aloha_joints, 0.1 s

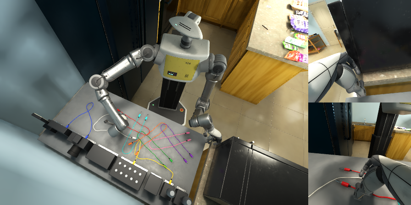R joints 48 60 -71 98 101 -104 -95, 426 -413 58, -23 -44 -87, -88 47 0, 10, tips 17 32 122, 18 70 123, 7 47 80, -11 44 71. L joints 12 5 -13 120 -39 -115 92, 519 322 165, 37 1 -93, 1 -100 -1, 9, tips 17 -32 122, 18 -69 124, 7 -47 80, -11 -43 71. Torso joints 827. Base. Camera 843 -79 1229, -47 -5 -88, -19 98 4
[0.203, 0.084, -0.233, 2.094, -0.674, -2.015, 1.612, 0.09, 0.017, -0.032, 0.122, 0.018, -0.069, 0.124, 0.007, -0.047, 0.080, -0.011, -0.043, 0.071, 0.834, 1.055, -1.244, 1.705, 1.761, -1.817, -1.660, 0.09, 0.017, 0.032, 0.122, 0.018, 0.070, 0.123, 0.007, 0.047, 0.080, -0.011, 0.044, 0.071, 0.827, 0.000, 0.000, 0.000]

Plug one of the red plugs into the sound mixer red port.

[0.204, 0.086, -0.224, 2.099, -0.665, -2.015, 1.607, 0.11, 0.017, -0.033, 0.122, 0.017, -0.073, 0.124, 0.007, -0.047, 0.080, -0.011, -0.043, 0.071, 0.836, 1.055, -1.252, 1.701, 1.763, -1.813, -1.664, 0.09, 0.017, 0.032, 0.122, 0.018, 0.070, 0.123, 0.007, 0.047, 0.080, -0.011, 0.044, 0.071, 0.826, 0.000, 0.000, 0.000]
